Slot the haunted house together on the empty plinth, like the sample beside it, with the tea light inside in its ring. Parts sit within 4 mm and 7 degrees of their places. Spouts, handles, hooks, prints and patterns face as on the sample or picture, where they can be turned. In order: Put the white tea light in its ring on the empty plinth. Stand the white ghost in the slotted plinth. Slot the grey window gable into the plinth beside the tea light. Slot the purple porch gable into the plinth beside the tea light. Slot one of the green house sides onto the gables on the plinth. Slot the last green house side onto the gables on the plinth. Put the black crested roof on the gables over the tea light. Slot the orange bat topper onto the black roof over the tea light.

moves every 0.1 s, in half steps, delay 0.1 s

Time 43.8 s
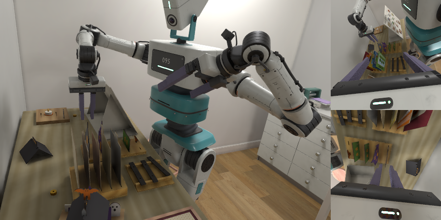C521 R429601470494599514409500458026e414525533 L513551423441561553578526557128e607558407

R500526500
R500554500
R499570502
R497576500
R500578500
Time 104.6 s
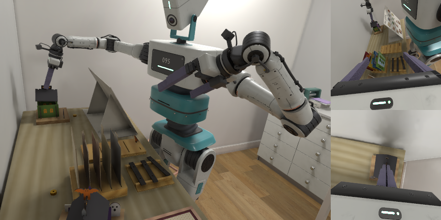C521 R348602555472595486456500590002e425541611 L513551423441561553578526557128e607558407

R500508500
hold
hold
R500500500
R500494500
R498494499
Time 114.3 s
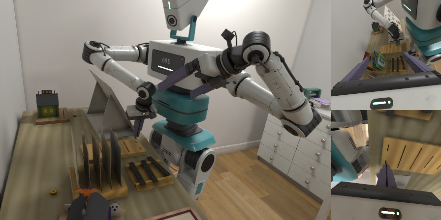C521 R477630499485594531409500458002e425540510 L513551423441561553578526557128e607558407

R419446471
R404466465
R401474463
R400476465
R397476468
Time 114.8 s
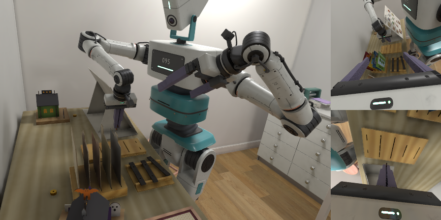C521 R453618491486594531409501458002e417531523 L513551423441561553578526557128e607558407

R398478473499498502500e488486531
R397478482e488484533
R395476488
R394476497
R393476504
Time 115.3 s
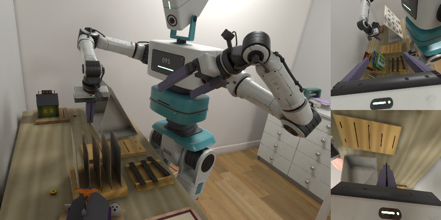C521 R424611485486594531410500457002e413528533 L513551423441561553578526557128e607559407

R396476511
R397474519
R398474528502498501500
R403476539
R408476549
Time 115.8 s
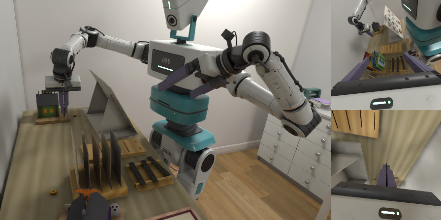C521 R396604491486594531410501457002e410527542 L513551423441561553578526557128e607558407

R413474558499498502500e494488550
R419476567
R423476573
R429476577
R436476582
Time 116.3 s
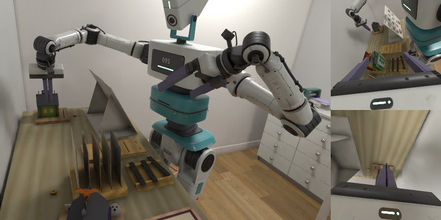C521 R372597508485594530410500456002e408526557 L513551423441561553578526557128e607559407

R441476588
R448476593
R454476595502498501500
R457476594e512496558
R458476596e513496554
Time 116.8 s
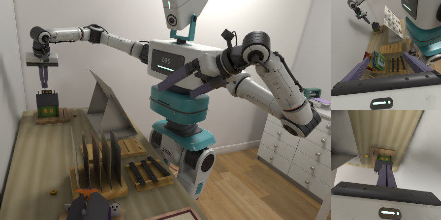C521 R357591534485594530411500455002e409526574 L513551423441561553578526557128e607559407

R459482594
R465510579
R472536559
R484546533
R496546512
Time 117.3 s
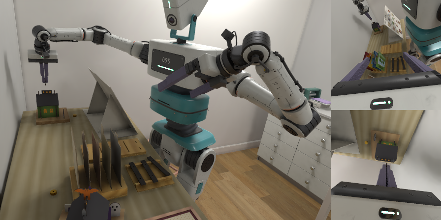C521 R348593555485594531411500455002e412528586 L513551423441561553578526557128e607559407

R500528500
R500510500
hold
hold
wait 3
R503500500
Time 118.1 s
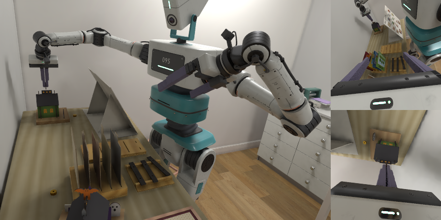C521 R348598555484594531411500455002e412530587 L513551423441561553578526557128e607559407

R504502501
R503506502
R502508501
R500512500
R500516500
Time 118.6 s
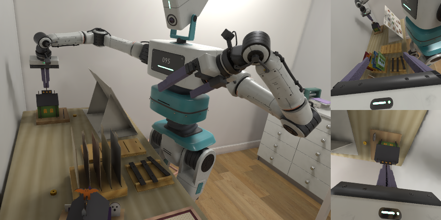C521 R348600556484594531411500455002e412531588 L513551423441561553578526557128e607559407

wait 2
R500500500
hold
R500502500
R500506500
R500512500
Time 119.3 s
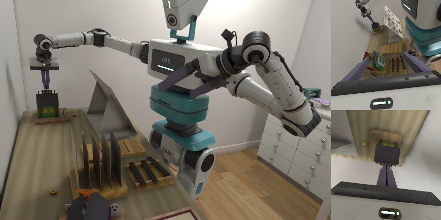C521 R348601556484594531411500455002e412531588 L513551423441561553578526557128e607559407

R500514500
R500514500
R500512500
hold
hold
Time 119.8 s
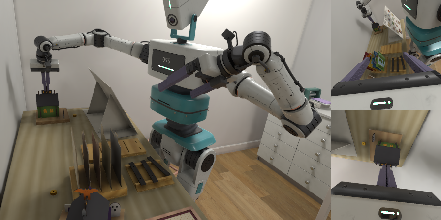C521 R348603556484594531411499455002e412532588 L514551423441561553578526557128e607559407

R500506500
R500502500498500499513
R500500500
hold
hold
hold
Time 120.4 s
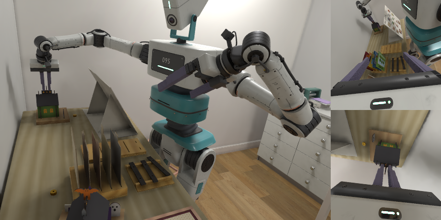C521 R348603556484594531411500455015e412532588 L513551423441561553578526557128e607559407

hold
R500476500
R504452501
R519436501
R536432501501500498540
R558442502501500498540e520484534
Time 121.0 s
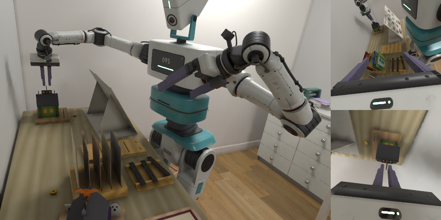C521 R350594556484594531411499455015e413530590 L513551423441561553578526557128e607558407

R575458505500500500540
R583470505500500500540
R580476506501500498540
R564482504501502498538
R546486501500502497500
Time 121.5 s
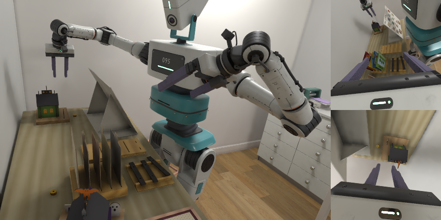C521 R370582557483594531411499454054e419530600 L513551423441561553578526557128e607558407

R524494500
hold
R500502500501500498500
hold
R500500500
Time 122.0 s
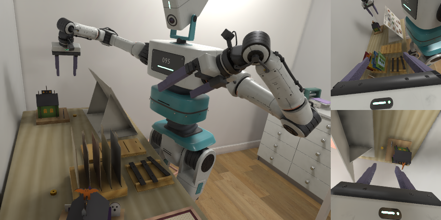C521 R376580557484594531411500455070e420530602 L513551423441561553578526557128e607558407

hold
hold
hold
hold
hold
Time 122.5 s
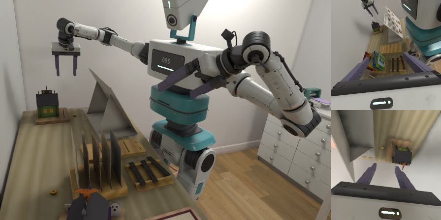C521 R376580557485594531411500455070e420530602 L513551423441561553578526557128e607558407

hold
hold
hold
hold
hold
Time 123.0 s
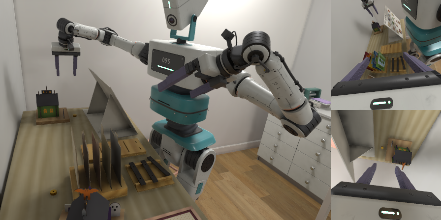C521 R376580557485594531411500455070e420530602 L513551423441561553578526557128e607558407

done
